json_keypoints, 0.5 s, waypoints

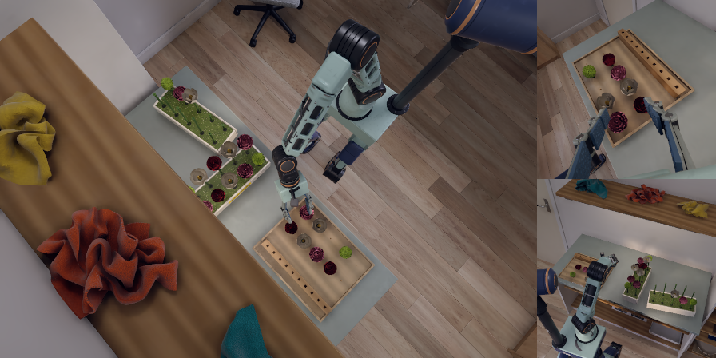R 520 118 178, 24 52 -82, 91 -42 0, 70. Base. Camera 647 80 1260, -13 -12 -98, -66 75 0
{"arm": {"points": [491.3, 55.6, 276.4, 479.4, 137.2, 178.2, 561.1, 99.5, 178.2]}, "base": [0.0, 0.0, 0.000]}

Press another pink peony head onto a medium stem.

{"arm": {"points": [534.6, 181.5, 200.3, 523.5, 263.2, 102.1, 605.0, 225.2, 102.5]}}
